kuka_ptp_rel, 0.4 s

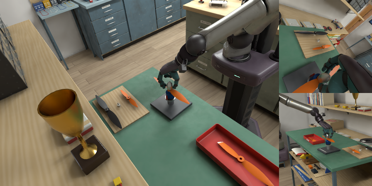R joints -68 37 -77 111 9 37 51, 501 -21 131, -1 1 -100, 56 -83 -1, 32, tips 15 23 124, 24 70 125, 6 70 126, -9 39 64, -22 40 58. Torso joints 651. Camera 904 517 711, -31 -68 -67, -83 53 -15

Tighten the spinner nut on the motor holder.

PTP_REL {A1 24.27, A2 -17.20, A3 24.78, A4 4.25, A5 4.56, A6 -11.89, A7 -39.63}
GRIP(31.8)
SET_ring({ring_x -1.0, ring_y 0.9, ring_z 1.4})
